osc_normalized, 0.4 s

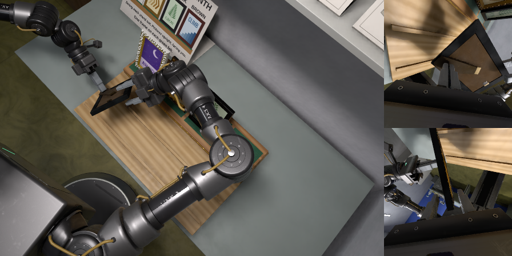R 464 -31 239, -46 66 -59, -25 -73 -63, 46. L 469 95 137, -25 -76 -60, -2 -62 79, 2. Base. Camera 202 -380 1108, 31 12 -94, 55 -83 8

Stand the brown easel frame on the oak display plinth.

[-0.007, 0.010, -0.011, -0.002, 0.003, 0.004, 1.00, 0.000, 0.000, 0.000, 0.000, 0.000, 0.000, 1.00, 0.000, 0.000, 0.000]
